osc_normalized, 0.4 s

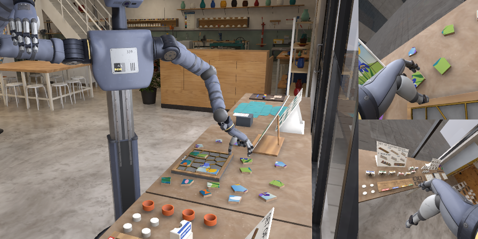R 479 -340 638, 0 0 -100, 100 0 0, 96, tips 15 -12 123, 21 106 124, 4 106 125, -13 107 122, -28 104 102. L 281 533 63, -1 -1 -100, -49 -87 1, 79, tips 15 1 125, 24 -94 126, 6 -94 125, -10 -40 66, -21 -39 60. Camera 1532 -256 696, -90 33 -29, 35 94 -1

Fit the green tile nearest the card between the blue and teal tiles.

[0.000, 0.000, 0.000, 0.000, 0.000, 0.000, -1.00, 0.000, 0.000, 0.000, 0.000, 0.000, 0.000, 0.000, 0.000, 0.000, 0.000, 0.000, 0.000, 0.000, 0.000, 0.000, 0.012, 0.255, -0.157, 0.007, 0.003, 0.033, -0.65, 0.000, 0.000, 0.000, 0.000, 0.000, 0.000, 0.000, 0.000, 0.000, 0.000, 0.000, 0.000, 0.000, 0.000, 0.000]
